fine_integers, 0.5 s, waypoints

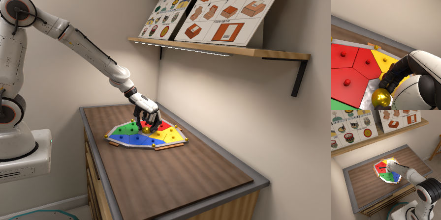R 625 -30 51, 2 1 -100, 89 -46 1, 37, tips 20 36 176, 34 95 178, 9 96 178, -15 60 80, -31 60 72. Base. Camera 254 -886 482, 46 83 -33, 89 -45 9
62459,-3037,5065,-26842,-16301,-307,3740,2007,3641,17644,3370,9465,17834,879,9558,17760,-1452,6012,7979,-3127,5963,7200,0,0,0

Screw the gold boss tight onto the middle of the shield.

62494,-3124,4793,-31231,-4011,-228,2273,2435,4903,17455,3241,8826,17713,889,9011,17639,-1484,6046,7963,-3027,5864,7379,-7,3,-1
